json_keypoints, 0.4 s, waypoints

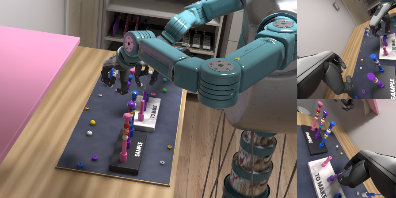R 423 -38 142, -2 1 -100, 89 45 -1, 17, tips 15 25 124, 15 69 125, 7 44 68. L 492 226 236, 0 0 -100, -76 64 0, 16, tips 17 -25 106, 17 -69 107, 6 -44 74. Base. Camera 305 1497 939, 6 -87 -49, -99 -12 10
{"right": {"points": [424.7, -39.3, 261.5, 406.4, -46.6, 141.7, 439.3, -30.0, 141.3], "thumb": [14.9, 24.8, 124.4], "index": [14.9, 69.4, 125.0], "middle": [6.7, 43.6, 67.6]}, "left": {"points": [492.8, 226.1, 356.4, 478.7, 237.4, 236.5, 506.1, 214.4, 236.4], "thumb": [16.8, -25.3, 106.3], "index": [17.2, -68.6, 107.4], "middle": [6.0, -43.5, 74.2]}, "base": [0.0, 0.0, 0.000]}

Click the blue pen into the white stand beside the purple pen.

{"right": {"points": [451.1, -71.5, 314.8, 434.3, -79.0, 194.8, 466.3, -62.5, 194.7], "thumb": [15.5, 25.4, 124.6], "index": [15.4, 68.2, 125.2], "middle": [5.7, 43.5, 73.5]}, "left": {"points": [492.8, 226.1, 356.2, 478.6, 237.5, 236.2, 506.2, 214.3, 236.2], "thumb": [17.0, -24.9, 107.0], "index": [17.0, -68.0, 107.9], "middle": [6.0, -43.7, 73.9]}, "base": [-0.1, 0.1, 0.000]}
